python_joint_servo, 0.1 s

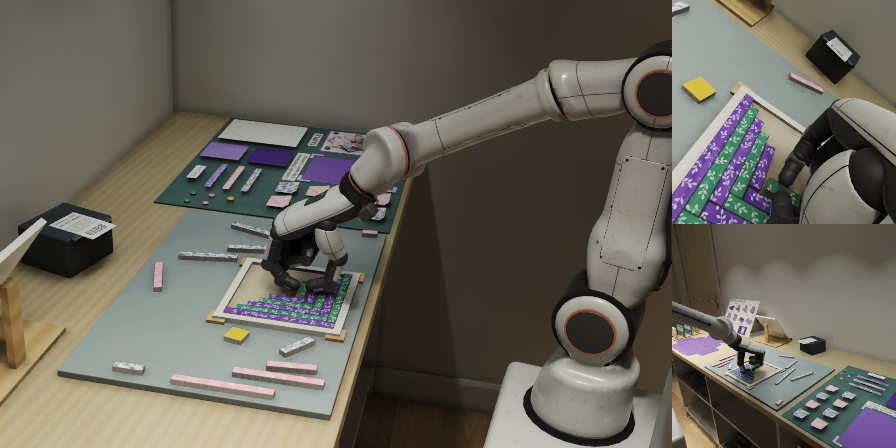R joints 9 -10 131 13 28 -37, 533 -19 25, -1 0 -100, 100 9 -1, 1, tips 24 49 155, 26 79 157, 9 64 89, -15 61 79, -31 60 72. Torso joints 321. Base. Camera 101 1226 782, 26 -86 -43, -95 -32 6
arm.servo_j([0.149, -0.177, 2.293, 0.228, 0.489, -0.643])
arm.gripper.move(0.001)
arm.move_thumb(0.024, 0.049, 0.155)
arm.move_index(0.026, 0.079, 0.157)
arm.move_middle(0.009, 0.064, 0.089)
arm.move_ring(-0.015, 0.061, 0.079)
arm.move_little(-0.031, 0.060, 0.072)
torso.move(0.321)
base.move(0.000, 0.000, 0.000)

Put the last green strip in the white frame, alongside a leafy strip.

arm.servo_j([0.147, -0.185, 2.304, 0.227, 0.485, -0.640])
arm.gripper.move(0.000)
arm.move_thumb(0.025, 0.055, 0.152)
arm.move_index(0.027, 0.073, 0.154)
arm.move_ring(-0.015, 0.062, 0.079)
arm.move_little(-0.030, 0.059, 0.073)
